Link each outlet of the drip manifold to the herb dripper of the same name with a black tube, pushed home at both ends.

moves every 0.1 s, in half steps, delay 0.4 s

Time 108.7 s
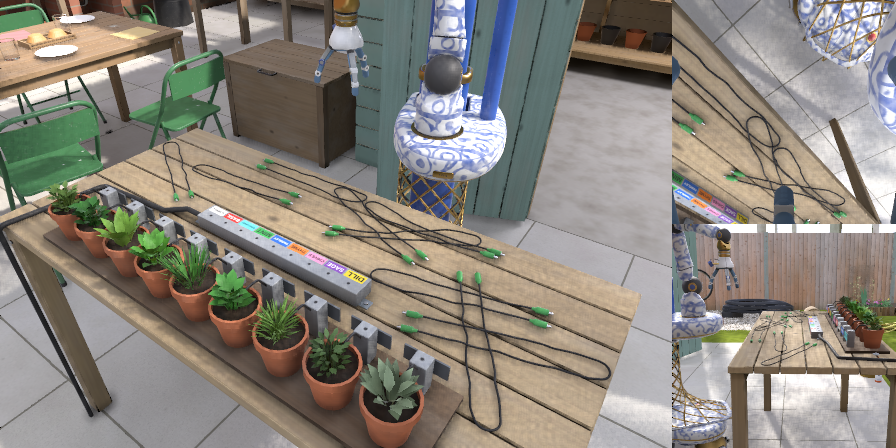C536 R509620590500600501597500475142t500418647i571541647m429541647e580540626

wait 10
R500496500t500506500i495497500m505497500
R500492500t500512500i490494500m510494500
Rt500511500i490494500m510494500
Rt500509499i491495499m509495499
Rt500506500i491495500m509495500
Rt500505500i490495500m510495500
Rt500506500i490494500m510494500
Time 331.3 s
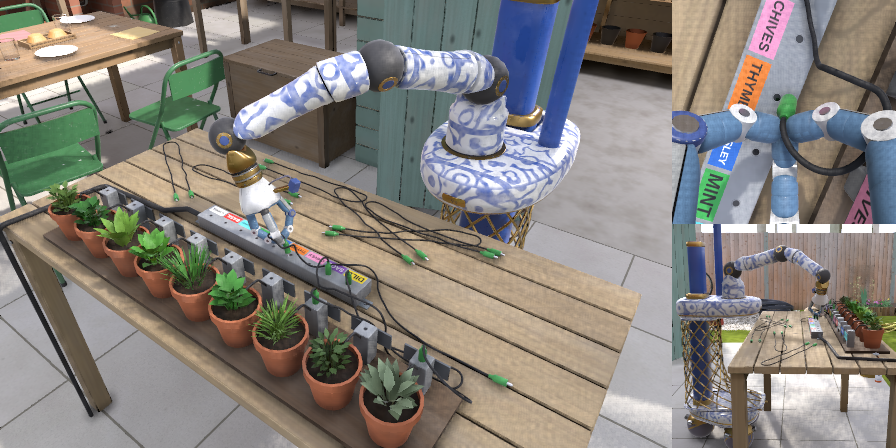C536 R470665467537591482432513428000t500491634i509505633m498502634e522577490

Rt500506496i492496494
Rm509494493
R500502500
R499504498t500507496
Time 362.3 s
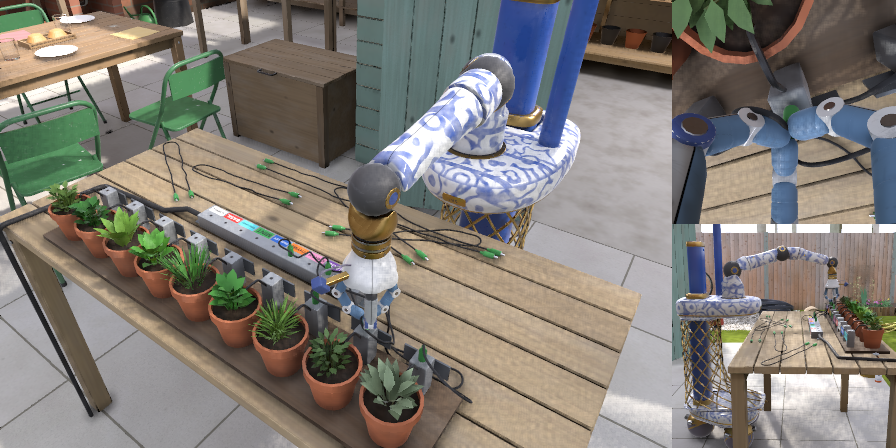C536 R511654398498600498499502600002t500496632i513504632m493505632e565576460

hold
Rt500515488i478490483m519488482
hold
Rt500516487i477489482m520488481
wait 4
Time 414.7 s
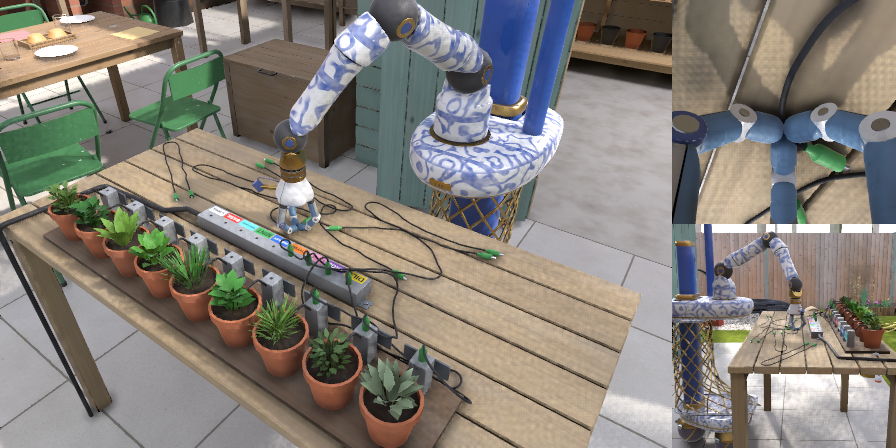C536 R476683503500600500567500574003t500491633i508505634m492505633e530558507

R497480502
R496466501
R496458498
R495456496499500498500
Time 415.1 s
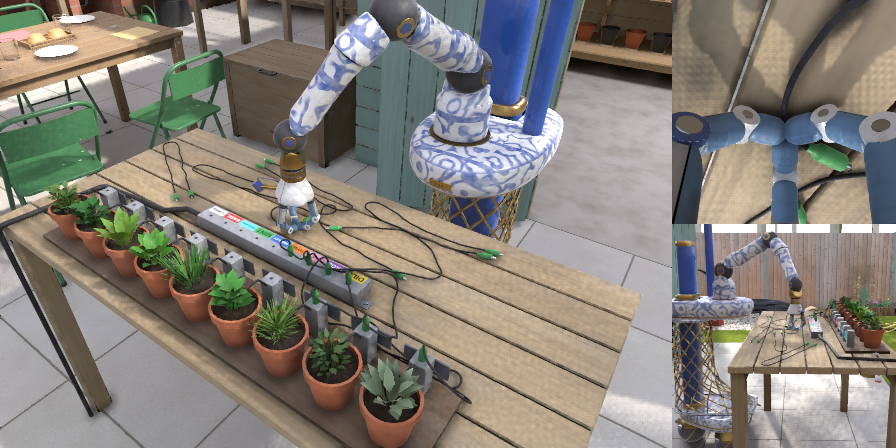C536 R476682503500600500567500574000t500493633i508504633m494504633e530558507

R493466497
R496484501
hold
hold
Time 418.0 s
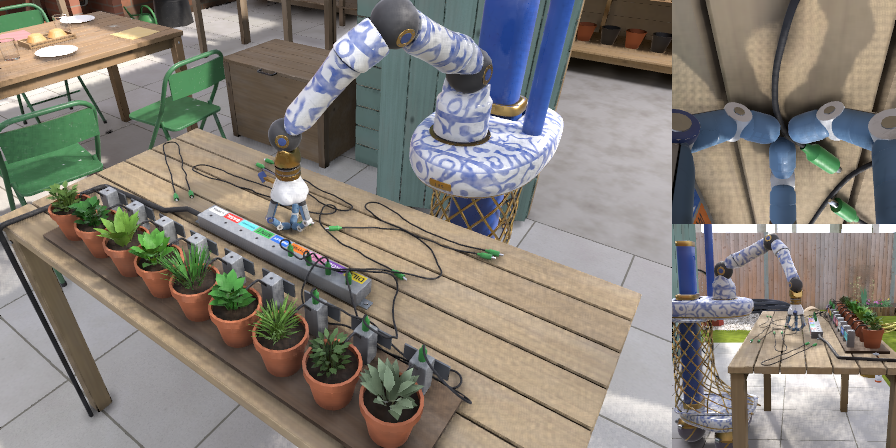C536 R473682504501600500594500535020t500481633i516509632m485508632e530561504

hold
hold
hold
R498500501500484500500
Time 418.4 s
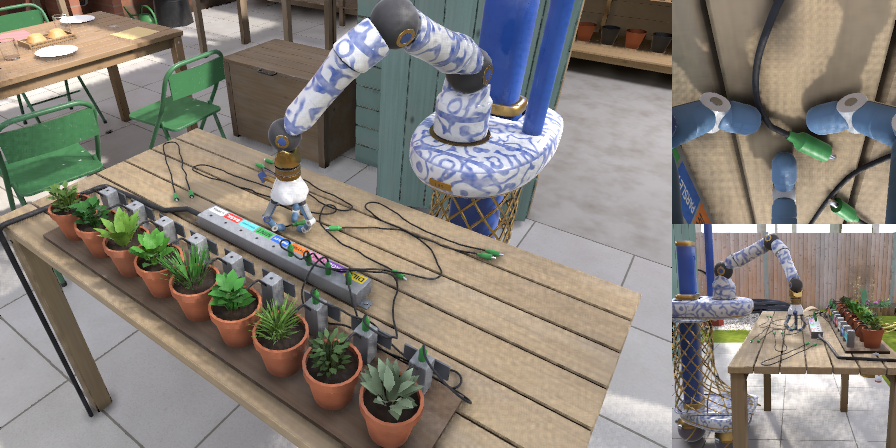C536 R473682504501600500594500535034t500475632i522512632m478513632e530561504

R497500500500466500500
R497500500500460500500
R499498498501460502500e490492517
R499498498498460501500
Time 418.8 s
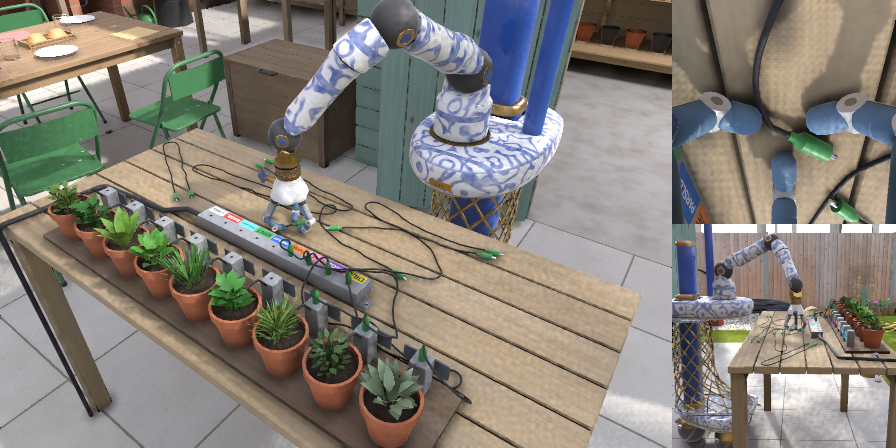C536 R473683504501600500593499537034t500475632i522512632m478513632e530561504

R497500500498464501500
R498500501500478500500
hold
hold
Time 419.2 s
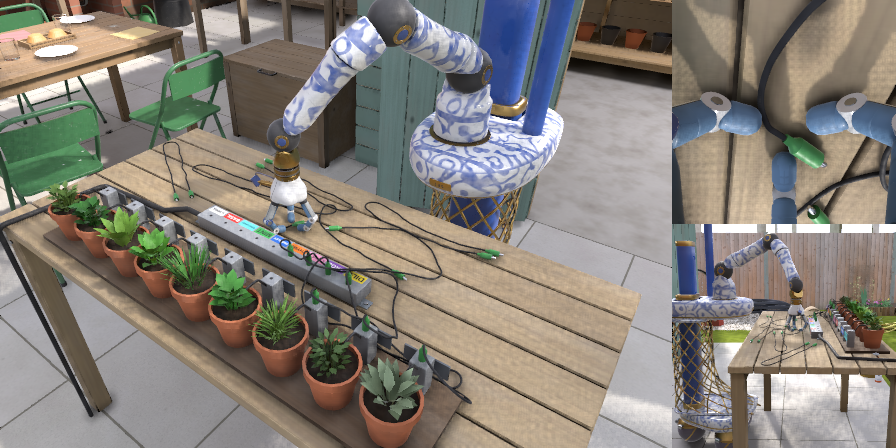C536 R472682504500600500578500563034t500475632i522512632m478513632e528559508

hold
hold
R499496498
R498492497
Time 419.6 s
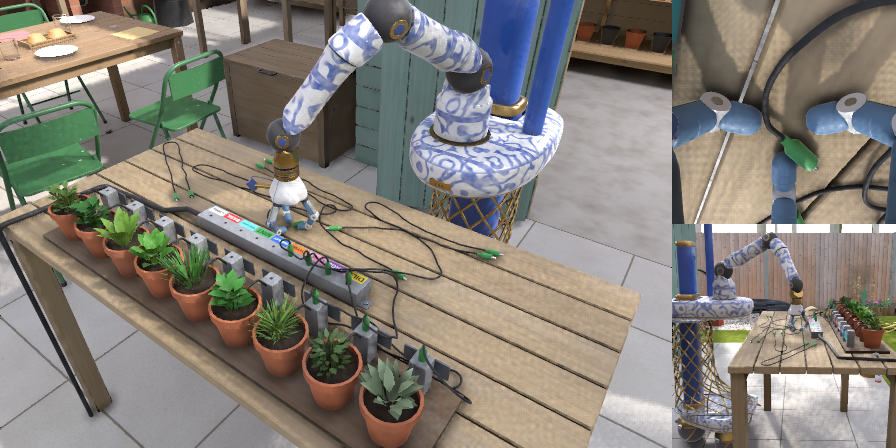C536 R472683504501600500568500573034t500475632i522512632m478513632e527559509

R496486498
R496480501
R492474506
R487470509
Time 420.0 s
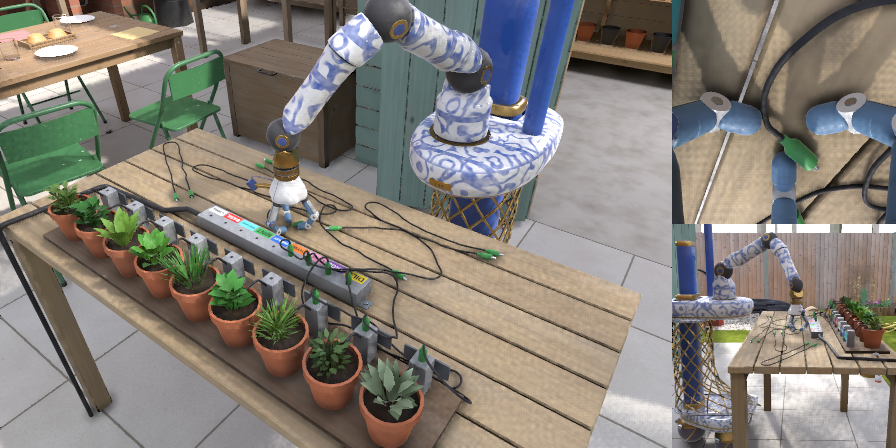C536 R472682504501600500569500573034t500475632i522512632m478513632e527559508

R483472510
R480476510
R487486507
hold
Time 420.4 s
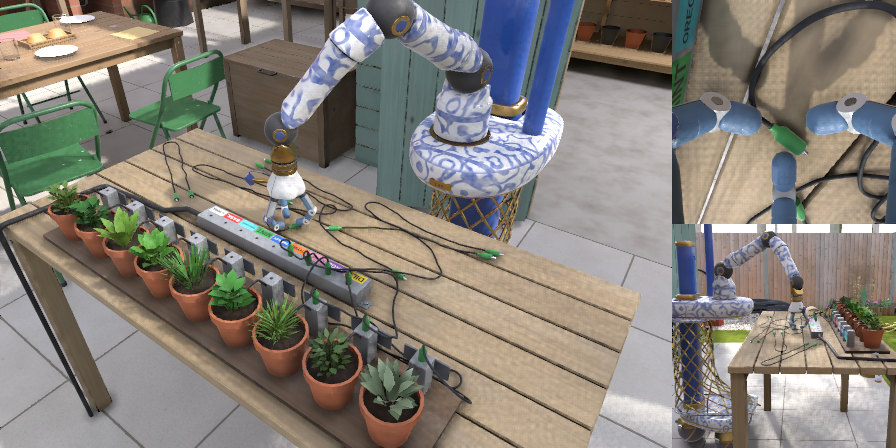C536 R470677504501600500569500573034t500475632i522512632m478513632e528556510

hold
hold
hold
hold
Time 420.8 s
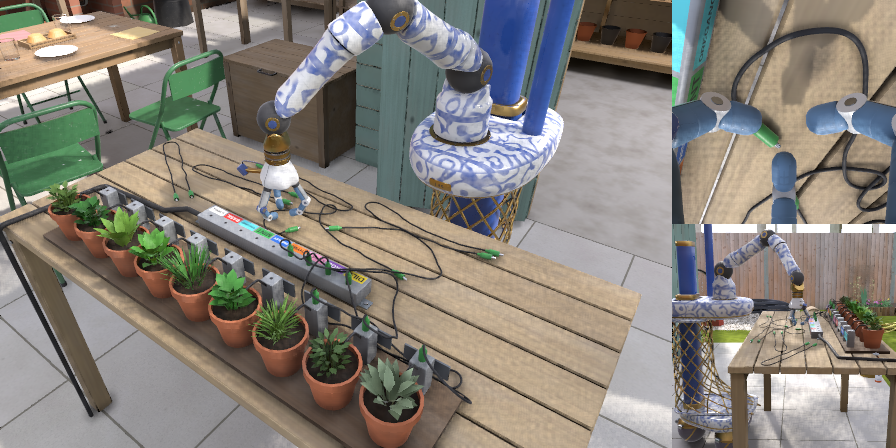C536 R467673506501600500569500573034t500475632i522512632m478513632e528555511

hold
hold
R500498500
hold
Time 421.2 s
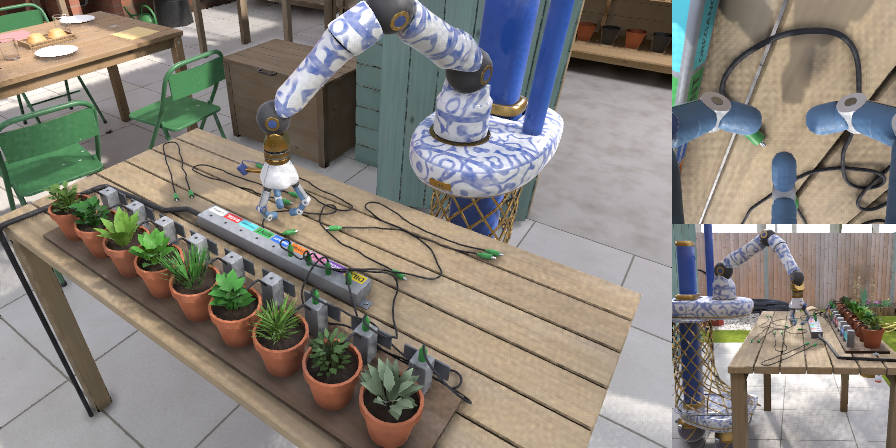C536 R467673506501600500569500573034t500475632i522512632m478513632e528555511

hold
hold
hold
hold
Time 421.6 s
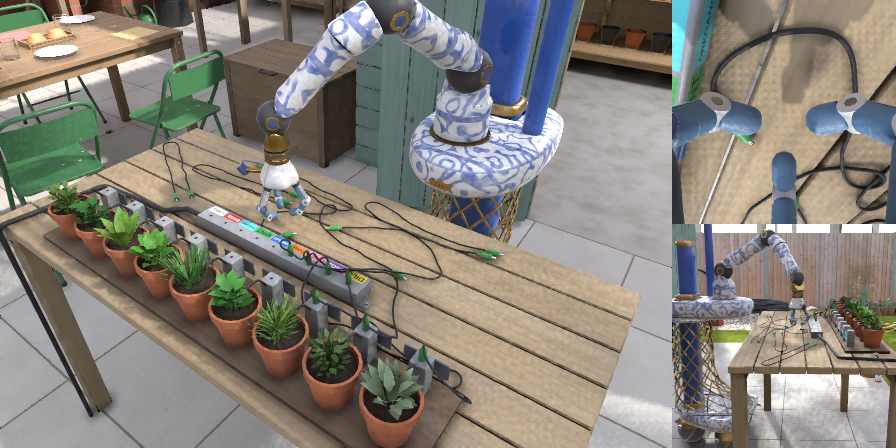C536 R467673506501600500569500573034t500475632i522512632m478513632e528555511

hold
hold
R494496502500486500500t500502500i498499500m502499500
R489494505500470500500t500503499i496498498m504498498
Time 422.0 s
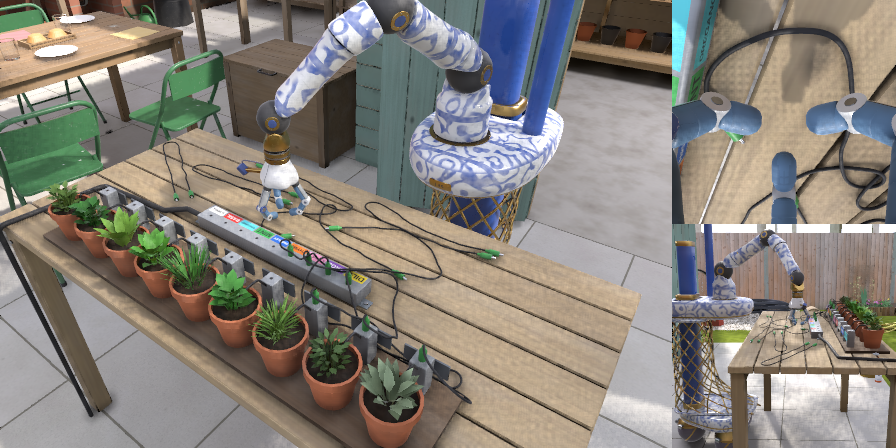C536 R467673506501600500569500573034t500475632i522512632m478513632e528555511

R485494506500446500500t500513494i484491490m516491490
R480494507500426503500t500501500i499500500m501499500
R480494507500416503500t500509496i488493493m512493493
R481496508500414500500t500496503i506504505m494503505
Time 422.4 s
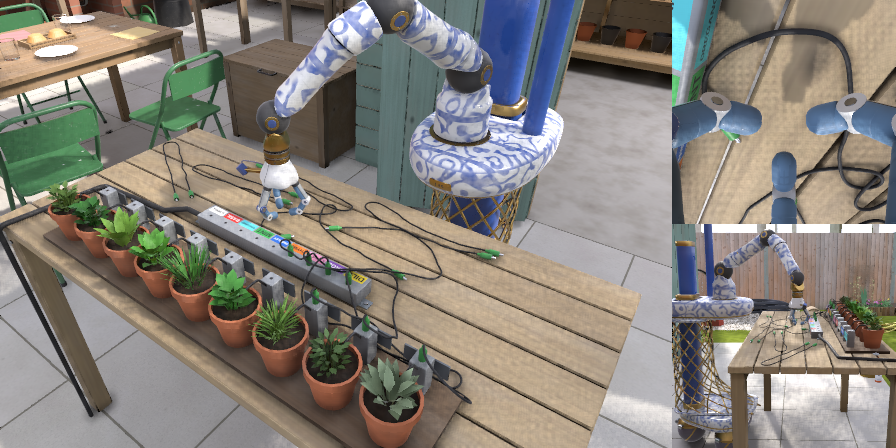C536 R467673506501600500563500578032t500476632i521512632m479512632e527555512

R480500507500414500500i505503504
R479502508498414501500
R481504508498416501500
R483506507501414502500t500499501
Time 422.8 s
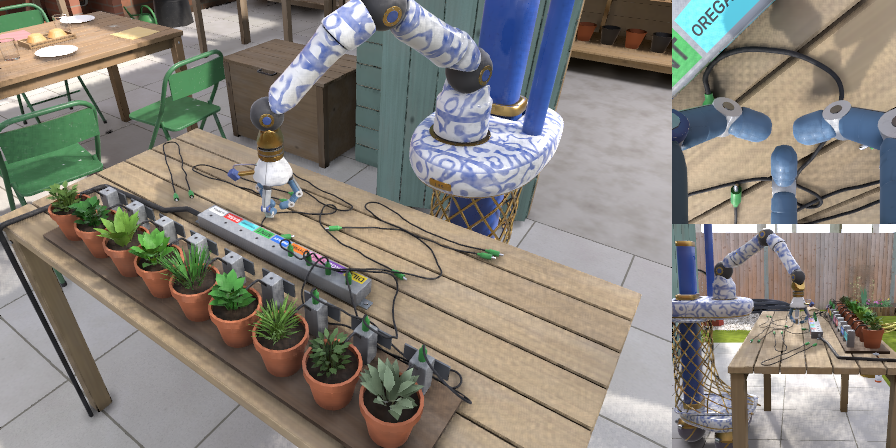C536 R463672508500600500512500599012t500484629i511506627m489507627e523555518

R482508506501414502500
R485512506498418501500
R487512507498442501500
R492512503500468500500
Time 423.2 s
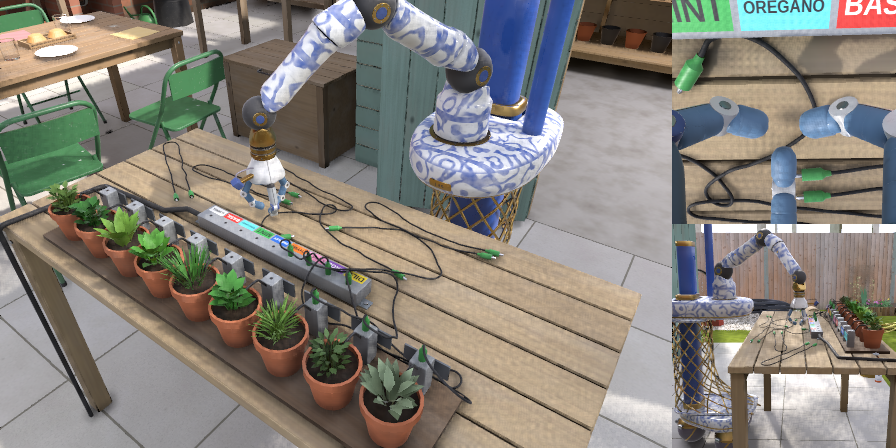C536 R458672509501600500449500586025t500480632i518510632m482510632e519557524

R497508500500486500500
hold
hold
R500498500500500500500
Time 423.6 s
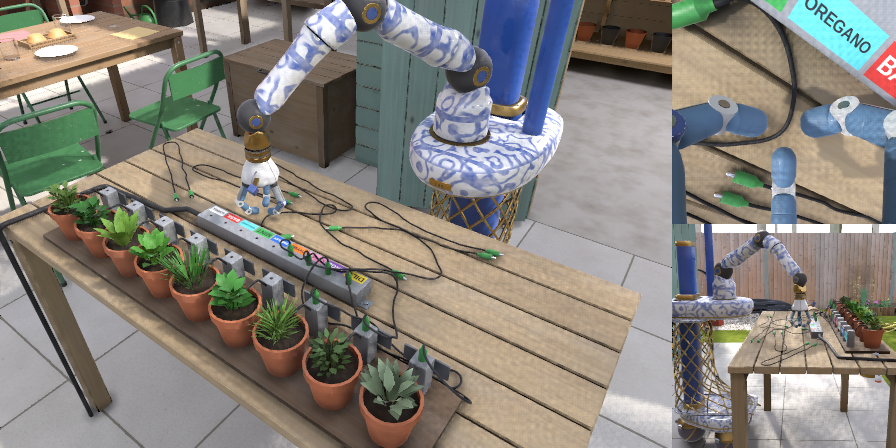C536 R456674511500600500415500552026t500479633i518511632m482510632e516559528

hold
R499500506
R501504512
R501512519
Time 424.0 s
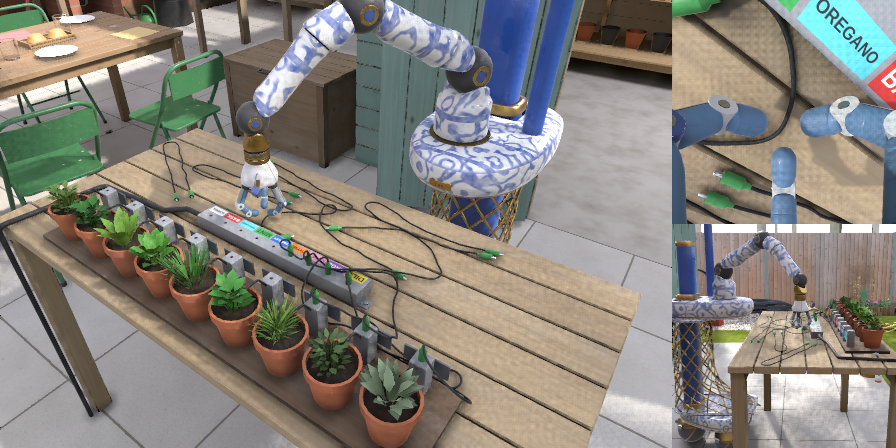C536 R455676511500600500412500547026t500479633i518511632m482510632e515560528

R500520520
R500526517
R500530510
R501524504
R501514502
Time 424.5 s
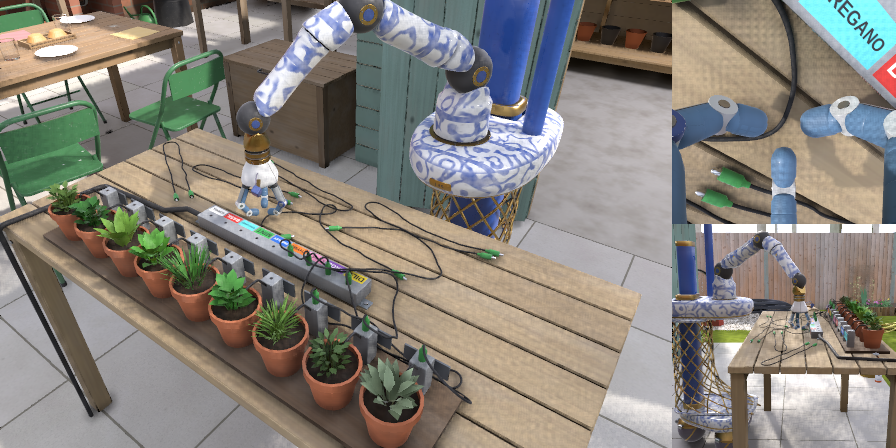C536 R455677513500600500411500547026t500479633i518511632m482510632e515560529

hold
hold
Rt500503500i498499500m502499500
Rt500505500i496497500m504498500
